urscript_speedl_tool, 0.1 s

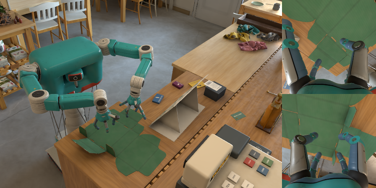R -143 1032 982, 8 99 7, -94 10 -33, 72, tips 0 -44 123, 40 0 123, 0 41 123, -40 0 124. L 3 1063 1127, -10 98 -16, -60 -19 -78, 70, tips 0 44 123, 96 0 108, 0 -39 120, -95 0 109. Base. Camera 1973, 3 63 78, 100 -5 0

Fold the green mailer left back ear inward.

speedl(in_tool([0.003, -0.027, 0.057, -0.18, 0.11, 0.40]), a=5) # right
rq_move(130) # right
set_thumb([0.000, 0.034, -0.010]) # right
set_index([-0.088, 0.000, -0.025]) # right
set_middle([0.000, -0.088, -0.025]) # right
set_ring([0.086, 0.000, -0.025]) # right
speedl(in_tool([0.037, -0.022, 0.023, -0.09, 0.01, 0.25]), a=5) # left
rq_move(123) # left
set_thumb([0.000, -0.010, -0.012]) # left
set_index([0.000, 0.000, 0.000]) # left
set_middle([0.000, 0.000, 0.000]) # left
set_ring([0.000, 0.000, 0.000]) # left
set_base([0.000, 0.000, 0.00])
